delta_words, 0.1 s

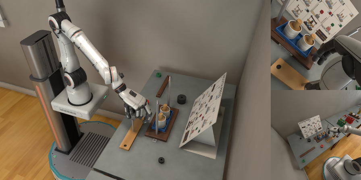R -29 946 936, -2 99 -13, 95 -2 -31, 70, tips 21 21 176, 34 112 178, 9 112 178, -14 57 94, -30 55 85. Base. Camera 1055, -3 62 78, 100 4 0

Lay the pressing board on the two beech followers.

R left 21 down 32 near 16 tipaway 6 cw 4 tipright 1 open 1t500500500i500500500m500500500r500500500l500500500 B500500500
